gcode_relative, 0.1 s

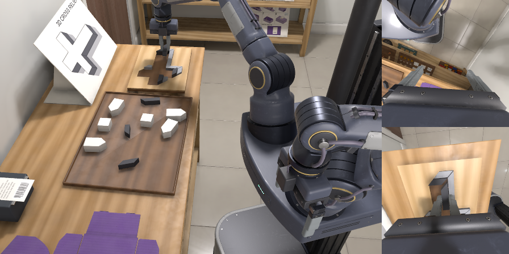R 290 -730 73, 0 1 -100, -94 35 0, 16. L 230 278 297, 0 0 -100, 0 100 0, 110. Base. Camera 534 646 930, -18 -70 -69, -97 26 -1

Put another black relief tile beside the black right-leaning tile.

T1 G91 G1 X0.1 Y0.0 Z-1.1 A0.0 B0.0 C0.0 S9.2
